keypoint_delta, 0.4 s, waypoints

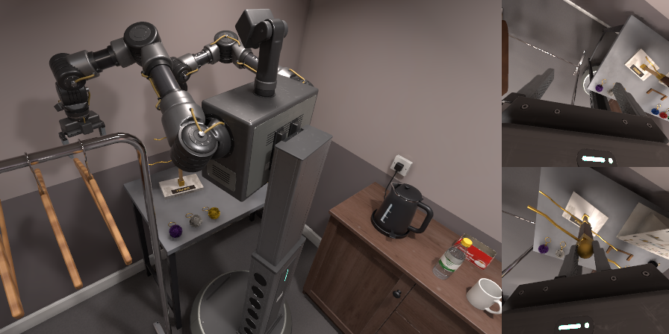R -258 702 1143, 0 100 0, 28 0 96, 27. L -515 627 863, 0 100 0, 63 0 78, 110. Base. Camera 1038, 6 60 79, 99 -10 0

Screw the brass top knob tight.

R500499500490500488511500513 L500500500 B500500500
